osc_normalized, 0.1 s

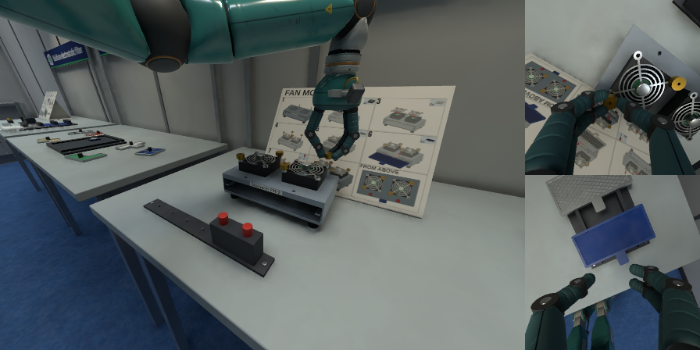R 367 -337 194, 25 -9 -96, -36 -93 -1, 47, tips 0 -33 145, 12 31 146, -12 31 146. L 578 122 134, 1 0 -100, -49 87 0, 9, tips 0 13 145, 12 -14 147, -12 -13 146. Base. Head 32 25. Camera 186 49 250, 77 48 -42, 53 -85 0

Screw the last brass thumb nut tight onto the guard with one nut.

[0.000, 0.000, 0.000, 0.000, 0.000, 0.000, 0.24, 0.000, 0.000, 0.000, 0.000, 0.000, 0.000, 0.000, 0.000, 0.000, -0.007, 0.001, -0.017, -0.004, -0.004, 0.038, 1.00, 0.000, 0.000, 0.000, 0.000, 0.000, 0.000, 0.000, 0.000, 0.000, 0.000, 0.000, 0.000, 0.000, 0.000]
